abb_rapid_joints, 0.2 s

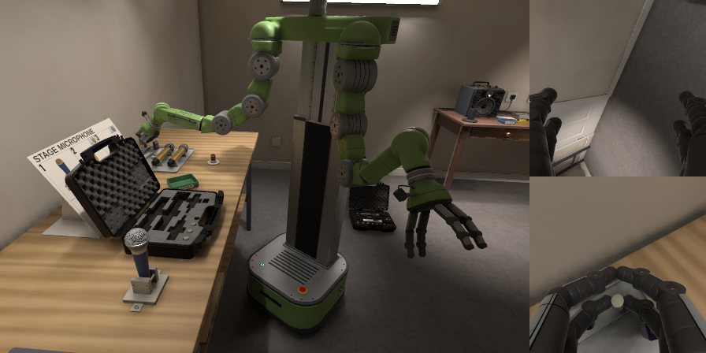R joints 61 13 32 56 0 -68 134, 340 -808 65, 9 -72 -68, -99 -12 0, 0, tips 18 -7 146, 18 6 146, -18 13 146, -18 -14 147. L joints 52 3 18 113 146 108 156, 408 611 174, 45 56 -70, -28 -65 -71, 126, tips 18 74 147, 18 -74 147, -18 -74 147, -18 74 147. Torso joints 644. Base. Camera 1061 648 590, -69 -58 -44, -66 76 3
T_ROB_R: MoveAbsJ [61.1,13.2,31.7,56.4,0.0,-68.1,134.2], vmax, fine, tool0;
T_ROB_R: g_MoveTo 0.0;
T_ROB_R: Set_thumb [18.4,-7.4,145.8];
T_ROB_R: Set_index [18.4,5.6,146.0];
T_ROB_R: Set_middle [-18.4,12.6,146.4];
T_ROB_R: Set_ring [-18.4,-13.8,146.7];
T_ROB_L: MoveAbsJ [51.9,3.4,18.3,113.4,145.8,108.2,155.6], vmax, fine, tool0;
T_ROB_L: g_MoveTo 126.1;
T_ROB_L: Set_thumb [18.4,74.0,146.6];
T_ROB_L: Set_index [18.4,-74.1,146.5];
T_ROB_L: Set_middle [-18.4,-74.1,146.5];
T_ROB_L: Set_ring [-18.4,74.1,146.5];
Set_torso [644.0];
Set_base [0.0,0.0,0.0];

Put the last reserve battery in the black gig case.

T_ROB_R: MoveAbsJ [61.0,12.3,35.5,58.6,2.9,-73.8,134.1], vmax, fine, tool0;
T_ROB_R: Set_thumb [18.4,-5.3,145.2];
T_ROB_R: Set_index [18.4,2.3,144.7];
T_ROB_R: Set_middle [-18.4,7.7,145.0];
T_ROB_R: Set_ring [-18.4,-8.3,145.0];
Set_base [-0.1,-0.1,0.0];
